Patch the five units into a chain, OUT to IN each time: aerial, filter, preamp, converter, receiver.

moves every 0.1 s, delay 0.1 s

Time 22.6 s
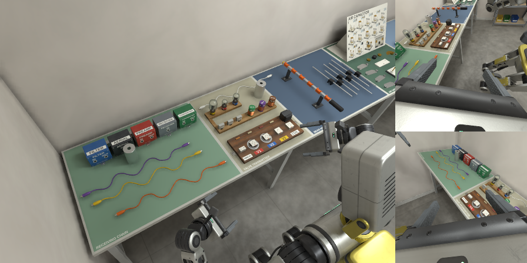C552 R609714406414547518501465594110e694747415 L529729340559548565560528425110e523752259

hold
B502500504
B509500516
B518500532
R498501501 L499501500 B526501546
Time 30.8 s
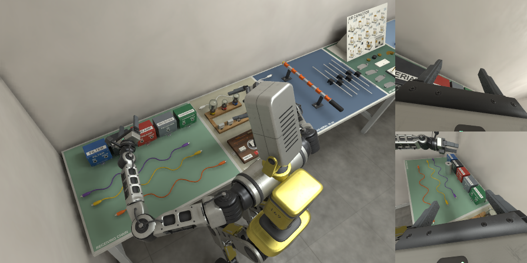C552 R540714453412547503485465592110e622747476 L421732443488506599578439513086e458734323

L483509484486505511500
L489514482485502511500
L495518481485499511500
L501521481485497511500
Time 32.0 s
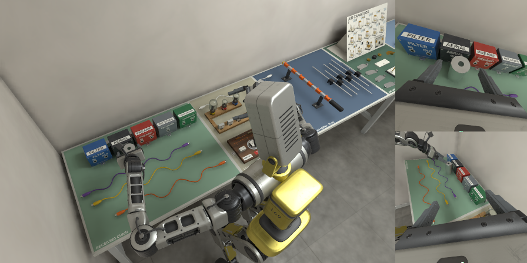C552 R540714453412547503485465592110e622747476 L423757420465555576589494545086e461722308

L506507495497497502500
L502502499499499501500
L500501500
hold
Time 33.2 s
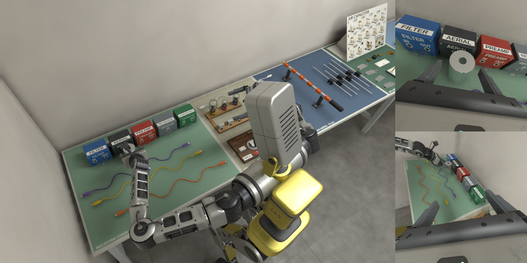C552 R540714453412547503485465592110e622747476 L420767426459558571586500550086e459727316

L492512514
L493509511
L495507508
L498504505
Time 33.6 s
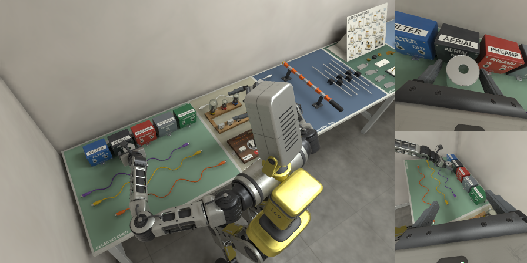C552 R540714453412547503485465592110e622747476 L417772431459558571587500550086e458730323

L499501502
hold
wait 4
L500500499
hold
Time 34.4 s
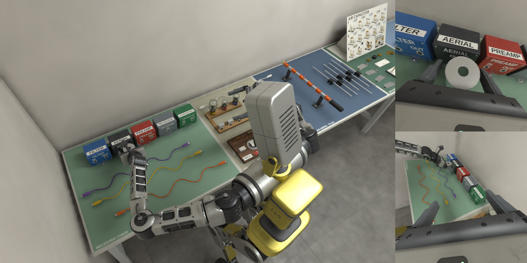C552 R540714453412547503485465592110e622747476 L417773432459558571586500550086e457730324

hold
L500500500500500500497
hold
L500500500500500500497
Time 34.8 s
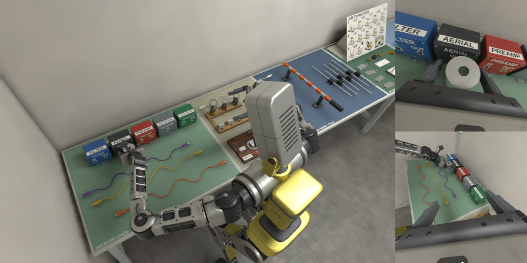C552 R540714453412547503485465592110e622747476 L417773432459558571586500550083e457730324

hold
L500500500500500500497
hold
L500500500500500500497
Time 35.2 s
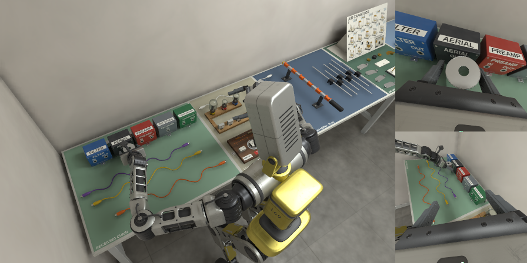C552 R540714453412547503485465592110e622747476 L417773432459557571586500550077e457730324

hold
L500500500500500500497
hold
L500500500500500500497
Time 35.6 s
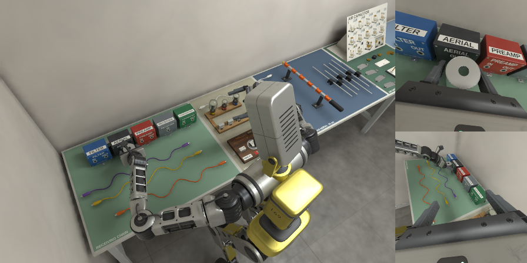C552 R540714453412547503485465592110e622747476 L417773432459558571586500550071e457730324

hold
L500500500500500500497
hold
L500500500500500500497
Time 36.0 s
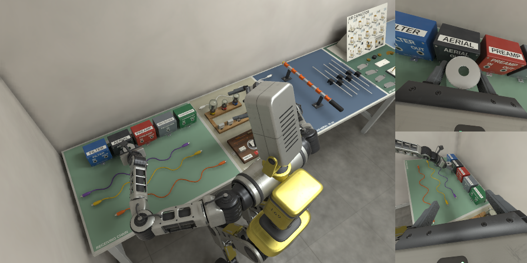C552 R540714453412547503485465592110e622747476 L417773432459557571586500550065e457730324

hold
L500500500500500500497
hold
L500500500500500500497
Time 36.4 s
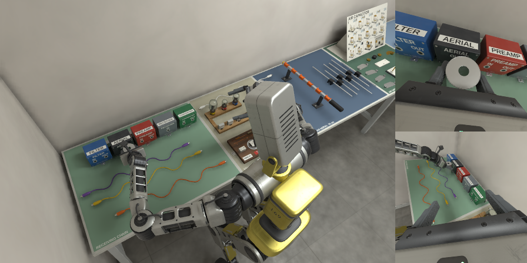C552 R540714453412547503485465592110e622747476 L417773432459557571586500550059e457730324

hold
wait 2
L506494504
L514489508
L525487515
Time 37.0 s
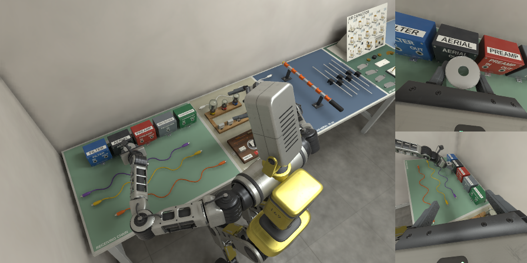C552 R540714453412547503485465592110e622747476 L418771433459557571586500550058e457730324

L533490521e498500515
L538493524
L539495524
L539497523500500499500
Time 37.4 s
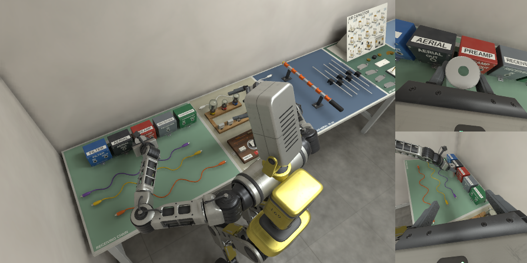C552 R540714453412547503485465592110e622747476 L433767442459557571586500550058e457731330

L539498524
L539499524
L539499524e504507530
L539499524e505504532
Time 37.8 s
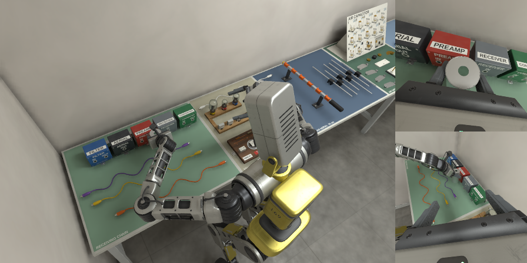C552 R540714453412547503485465592110e622747476 L449766453459558571586500550058e457735341

L539500524
L539501523
L539502523
L539503524
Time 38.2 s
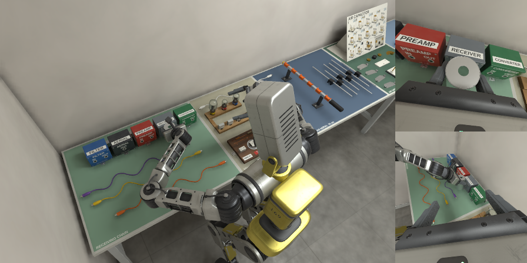C552 R540714453412547503485465592110e622747476 L466767463459558571586500550058e460737356

L537504523
L533505520e516504530
L528506517e515503525
L522507513501500500500e512504518
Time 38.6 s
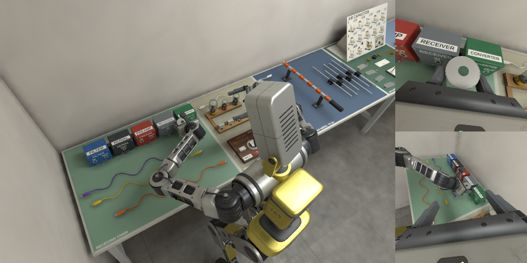C552 R540714453412547503485465592110e622747476 L482769473459558570586500550058e467741370

L516508509
L509507505
L504506503
hold
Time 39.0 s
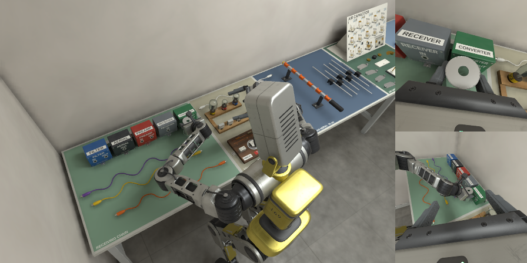C552 R540714453412547503485465592110e622747476 L487772476459557571586500551058e471742376

hold
hold
L500500499500500500524
L500501500
hold
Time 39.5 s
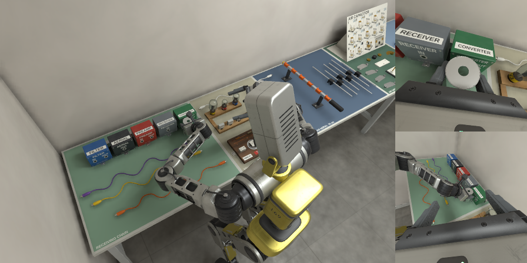C552 R540714453412547503485465592110e622747476 L488772476459557571586499550070e472743376

hold
hold
hold
L502496496500502500500
L506489489499507500500
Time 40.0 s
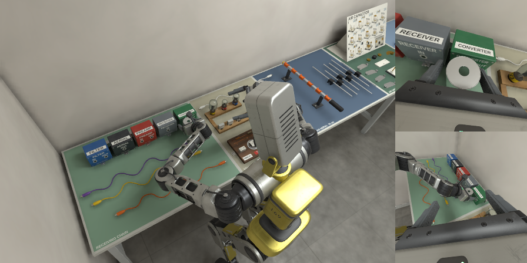C552 R540714453412547503485465592110e622747476 L488772476459557571586499550082e472743376

L509483484499511500500
L510482480499515500500
L509484479499518499500
L506488480499518499500
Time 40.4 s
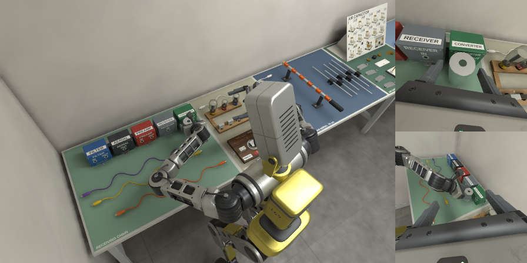C552 R540714453412547503485465592110e622747476 L492766469473558577594500533082e466740369

L503492482499518500500
L500495484498518500500
L497498484498519500500
L496501485499519500500e490484472
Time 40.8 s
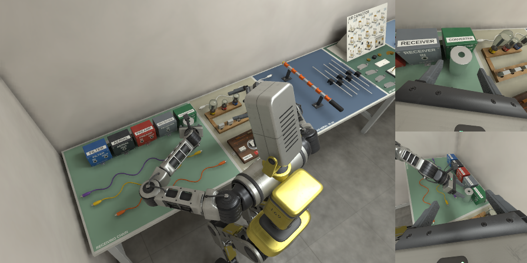C552 R540714453412547503485465592110e622747476 L493762461495560580600500507082e460735357

L494503486499518500500
L492506487498518500500
L491508487498518500500
L490508488499518500500
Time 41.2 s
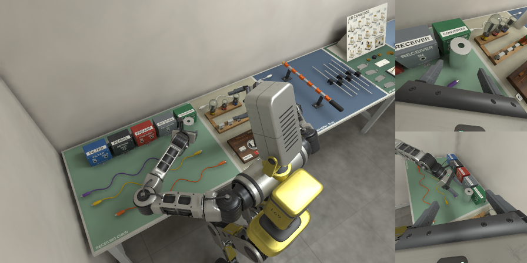C552 R540714453412547503485465592110e622747476 L490764455516562577598500479082e456729346

L490509488499518501500
L490510488499518501500
L492511489499519501500
L494512490499519500500
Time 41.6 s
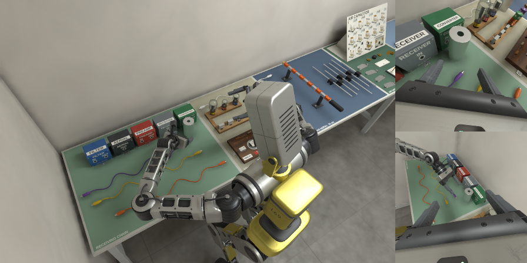C552 R540714453412547503485465592110e622747476 L485768450535563569589500455082e456728341

L496512491499518500500
L498512493500516501500
L500511496500512501500
L501510499499509501500
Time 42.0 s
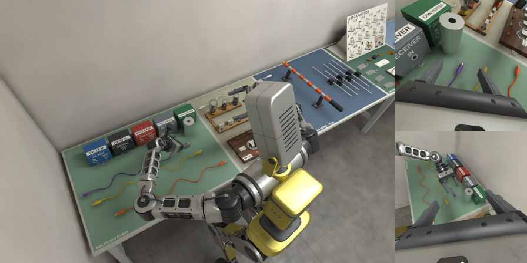C552 R540714453412547503485465592110e622747476 L484773446551564558575500434082e457733342

L502507501500505500500
L501504501500502500500
hold
hold
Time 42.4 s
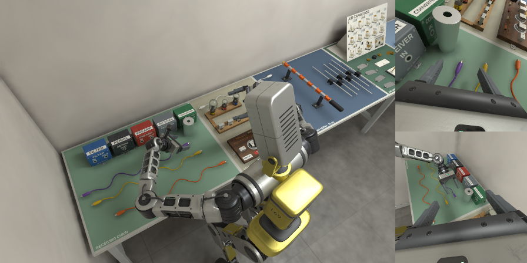C552 R540714453412547503485465592110e622747476 L484776446555564554570500429082e458735345

hold
L503504503500500500460
L506509507500500500460
L508514508500500500467
L507516507
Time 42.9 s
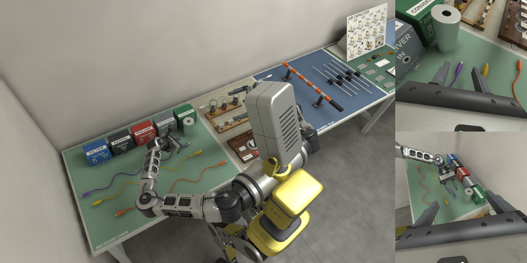C552 R540714453412547503485465592110e622747476 L485778448555564554570500429042e458736346

L505515504500500501500
L502513502
L501509501
L500506501
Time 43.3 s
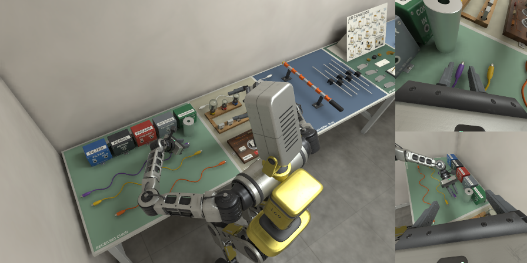C552 R540714453412547503485465592110e622747476 L487784450554565554570500429034e459739349

L500503500
hold
hold
hold
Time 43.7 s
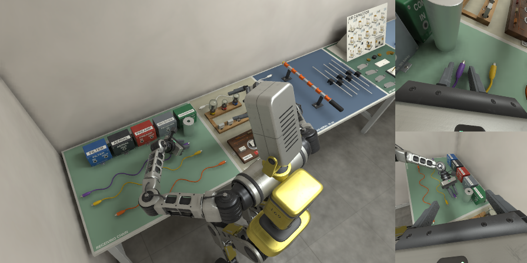C552 R540714453412547503485465592110e622747476 L488785450554565554570500429034e460740349

L500500500
L500502500
L500504500
L500504500
L500504500
L500505500
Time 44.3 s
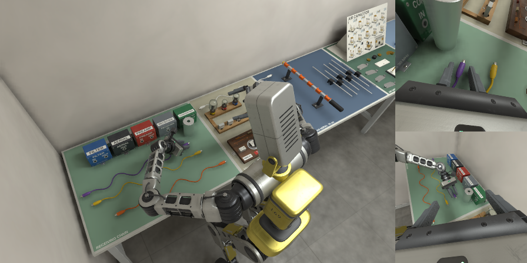C552 R540714452412547503485465592110e622747476 L488786450554564554570500429034e460740349

L500500500500500500500
hold
hold
hold
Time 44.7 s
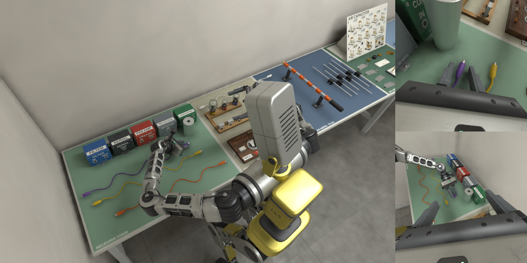C552 R540714453412547503485465592110e622747476 L488786450554564554570500429034e460740349

hold
hold
L500500500500500500466
hold
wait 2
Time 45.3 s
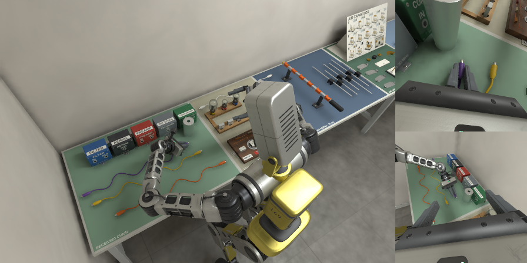C552 R540714453412547503485465592110e622747476 L488786450554564554570500429013e460740349

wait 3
L499490500499498500500
L496477501499495500500
L488464502500491500500
L479458502501488500500
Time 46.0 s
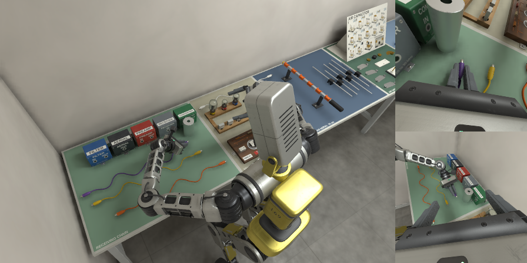C552 R540714453412547503485465592110e622747476 L487782450552565555573500431012e459738348

L469460502500486500500
L461466503500486500500
L454473503500486500500
L450478503500485500500
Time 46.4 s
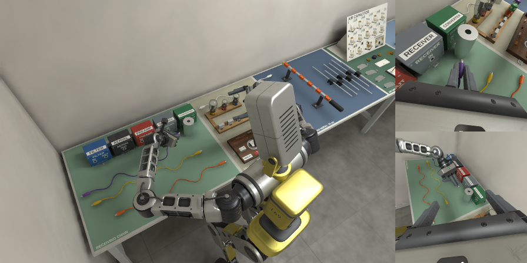C552 R540714453412547503485465592110e622747476 L474765451540565565585500447012e456730343

L449484502500486500500
L447488502500486500500
L447491499500486500500
L447493496500486500500
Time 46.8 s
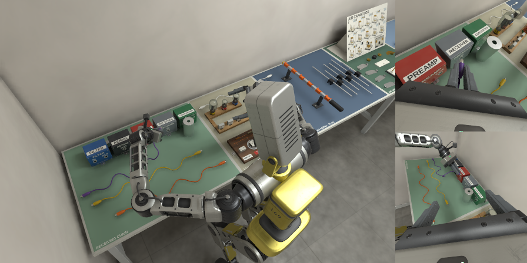C552 R540714453412547503485465592110e622747476 L452758452526565572594500466012e456726343

L447496491500486500500
L447497487500485501500e499493495
L449499481500484501500
L452500476500485500500
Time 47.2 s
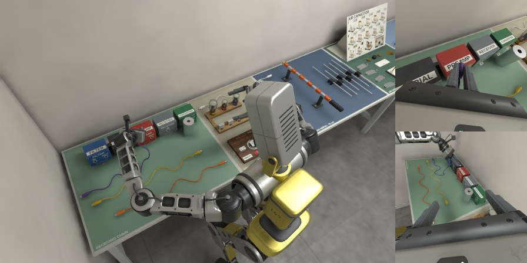C552 R540714453412547503485465592110e622747476 L429755448510565576599500487012e456724342

L455504470500485500500
L458506466500485501500
L462508463500486501500
L466510461500487500500
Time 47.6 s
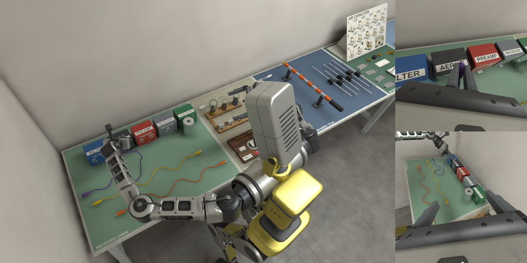C552 R540714453412547503485465592110e622747476 L409756435493565576600500510012e455724335

L467512460500486500500
L467515461499486500500
L466521465499486500500
L466527469500486500500
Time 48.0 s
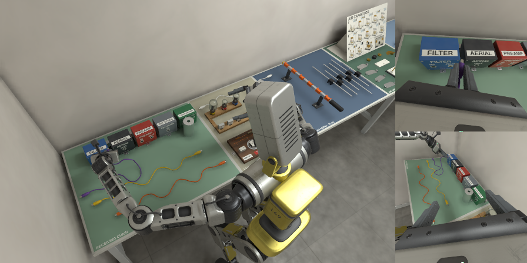C552 R540714452412547503485465592110e622747476 L395762418477565573595500530012e456725325

L471530480500487500500
L477530492500490500500
L485526501500493500500
L491520504500495500500
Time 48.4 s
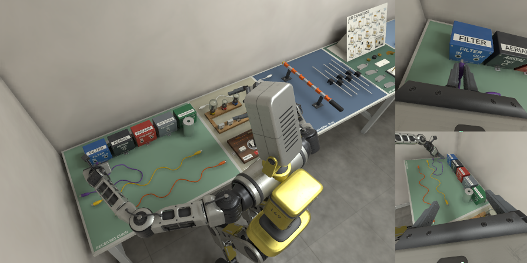C552 R540714452412547503485465592110e622747476 L382774409465565567588500547012e457729326

L496511504
hold
hold
hold
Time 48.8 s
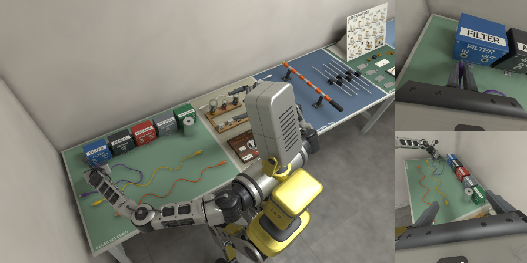C552 R540714453412547503485465592110e622747476 L380779411462565566586500551012e457731330

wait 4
L499499504500500501500
L498498506
L497499507
L496500506
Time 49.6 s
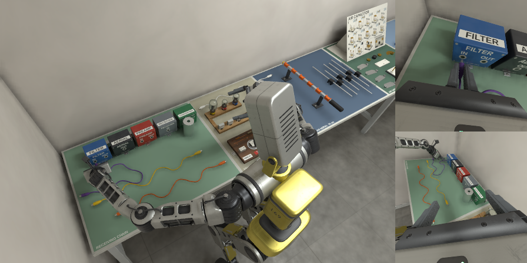C552 R540714453412547503485465592110e622747476 L379779412461564566586500551012e457731332

L497500507
L497499507
L496499507
L495500508
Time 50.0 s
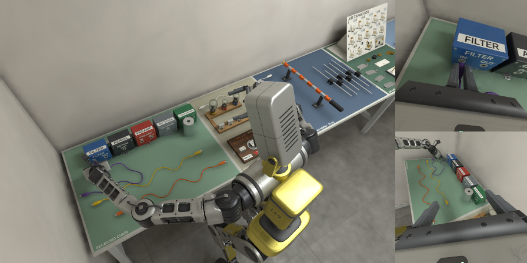C552 R540714452412547503485465592110e622747476 L378779414461565566586500551012e456732336

L495500509
L494501510
hold
hold
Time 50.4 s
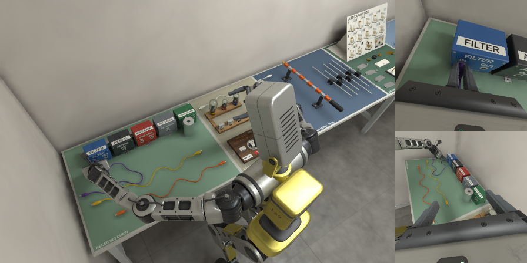C552 R540714452412547503485465592110e622747476 L377779416462566565587500550012e457732340

hold
L497500505
L498500503
L499500501
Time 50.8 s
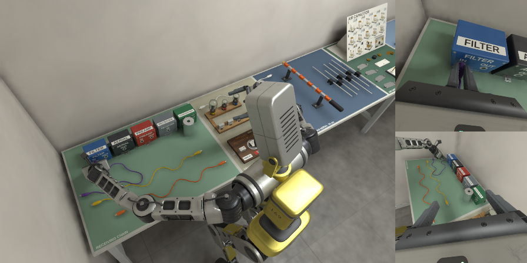C552 R540714452412547503485465592110e622747476 L377779416462565565587500550012e457732340

L500500500
L501500500
hold
hold
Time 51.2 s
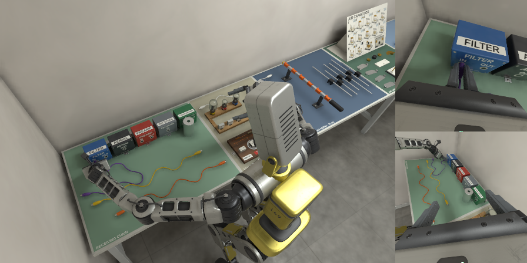C552 R540714453412547503485465592110e622747476 L377779416461564566586500551012e456732338

L501500500500500500522
hold
hold
L499500499
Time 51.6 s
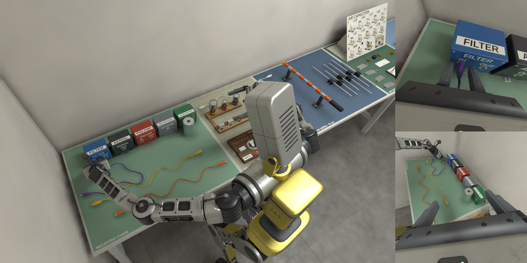C552 R540714453412547503485465592110e622747476 L378779416461564566586501551034e457732338

L500499498
L502491492501497500500
L505482484501493501500
L506479478501488501500e501477462
